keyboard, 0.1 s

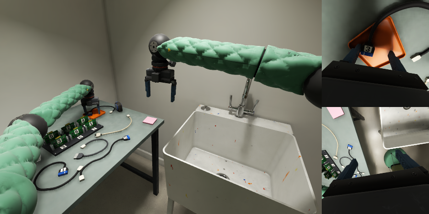R -3 257 618, 0 100 0, 89 0 -46, 110. L -504 540 975, 0 100 -1, 97 0 24, 78. Head 27 26. Camera 557, 0 45 89, 100 0 0

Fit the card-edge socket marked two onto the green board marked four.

L> r5
